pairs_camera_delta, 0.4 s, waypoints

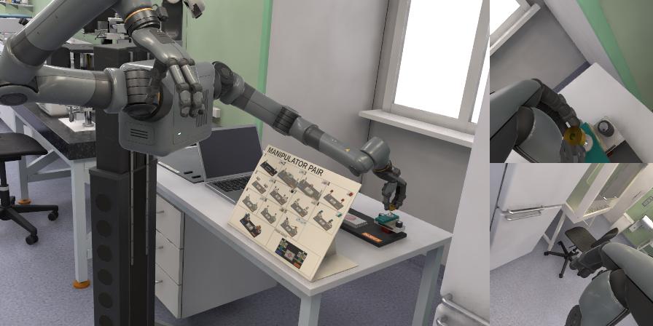R -134 -112 911, -7 95 31, 81 23 -53, 96, tips 17 -13 122, 29 106 123, 6 107 125, -18 107 121. L 484 140 1627, -8 95 31, -82 12 -56, 21, tips 16 -28 123, 25 -66 124, 6 -65 124, -14 -43 56. Base. Camera 715, 7 -95 -31

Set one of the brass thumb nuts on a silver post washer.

R: position x=+0 y=+0 z=+0 thumb thumb_x=+0 thumb_y=+0 thumb_z=+0 index index_x=+0 index_y=+0 index_z=+0 middle middle_x=+0 middle_y=+0 middle_z=+0 ring ring_x=+0 ring_y=+0 ring_z=+0 | L: position x=+0 y=+7 z=+3 rotation rx=-0.1 ry=+0.4 rz=+0.1 grip=-15 thumb thumb_x=+2 thumb_y=-20 thumb_z=-6 index index_x=-1 index_y=+10 index_z=-3 middle middle_x=+0 middle_y=+10 middle_z=-3 ring ring_x=+0 ring_y=+0 ring_z=+0 | base forward=+0 left=+0 turn_left=+0.0
